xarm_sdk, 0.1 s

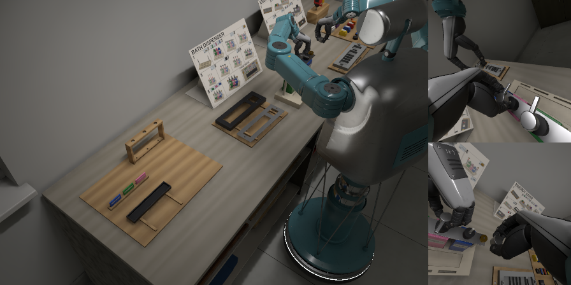R 567 -208 244, 0 0 -100, 100 0 0, 14, tips 15 33 124, 24 62 125, 7 62 125. L 559 -83 195, -1 -5 -100, -1 100 -5, 14, tips 16 -33 123, 24 -61 125, 7 -62 125. Base. Camera -550 1028 1139, 61 -35 -72, -49 -87 1
right.set_servo_cartesian([566.9, -207.7, 243.6, -179.8, 0.2, 90.0])
right.set_gripper_position(125)
right.move_thumb(15.3, 32.7, 123.9)
right.move_index(23.8, 62.0, 125.0)
right.move_middle(7.1, 61.6, 125.2)
left.set_servo_cartesian([559.3, -83.0, 194.5, -177.1, -0.5, -179.6])
left.set_gripper_position(120)
left.move_thumb(15.6, -33.1, 123.4)
left.move_index(23.9, -61.1, 125.2)
left.move_middle(6.9, -62.2, 124.8)
base.move(0.0, 0.0, 0.0)

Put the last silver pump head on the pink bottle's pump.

right.set_servo_cartesian([567.3, -207.9, 243.3, -179.8, 0.2, 90.0])
right.set_gripper_position(2)
right.move_thumb(16.1, 42.8, 121.3)
right.move_index(22.7, 56.9, 123.5)
right.move_middle(6.8, 55.7, 123.0)
left.set_servo_cartesian([559.2, -83.2, 194.2, -177.1, -0.5, -179.6])
left.set_gripper_position(0)
left.move_thumb(16.7, -41.1, 121.4)
left.move_index(22.7, -55.5, 123.3)
left.move_middle(6.7, -58.4, 123.5)
